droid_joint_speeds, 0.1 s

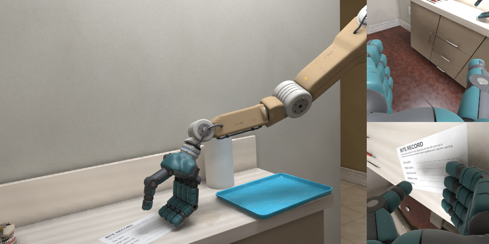R joints 37 29 42 -140 46 -23, 751 -449 61, 62 5 -78, -78 -7 -62, 62, tips 0 -45 180, 43 43 184, 14 43 184, -14 43 184, -43 43 184. L joints 19 27 54 104 -59 3, 637 272 83, 60 -73 -32, -73 -67 16, 156, tips 0 97 180, 43 -93 183, 14 -93 183, -14 -93 183, -43 -93 183. Torso joints 602. Camera 1099 437 463, -44 -88 -15, -89 46 -8

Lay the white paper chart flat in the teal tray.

[0.11, -0.02, -0.31, 0.12, -0.16, -0.20, 0.60, 0.000, 0.000, 0.000, 0.000, 0.000, 0.000, 0.000, 0.000, 0.000, 0.000, 0.000, 0.000, 0.000, 0.000, 0.000, -0.01, 0.00, 0.01, 0.00, 0.00, 0.00, 0.00, 0.000, 0.000, 0.000, 0.000, 0.000, 0.000, 0.000, 0.000, 0.000, 0.000, 0.000, 0.000, 0.000, 0.000, 0.000, 0.000]
